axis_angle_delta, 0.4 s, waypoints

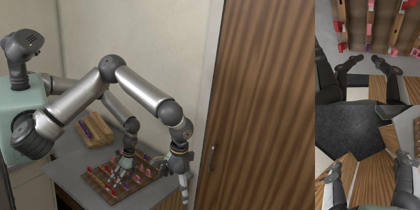R 501 -453 1297, 0 0 -100, 0 100 0, 126, tips 0 -75 145, 23 74 147, 0 74 147, -23 74 147. L 482 10 958, -6 -1 -100, 94 34 -6, 17, tips 0 18 145, 23 -102 130, 0 -17 146, -23 -100 132. Base. Camera 101 -1130 2006, 38 81 -45, 92 -40 5

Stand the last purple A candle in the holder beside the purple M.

right position: 0.0 0.0 0.0
left position: -0.4 0.3 -3.1; rotation: 0.09 0.12 0.99 0.5; gripper: 1.8; thumb: 0.0 0.1 0.0; index: 0.0 0.0 0.0; middle: 0.0 0.0 0.0; ring: 0.0 -0.4 -0.4
base: 0.0 0.0 0.0
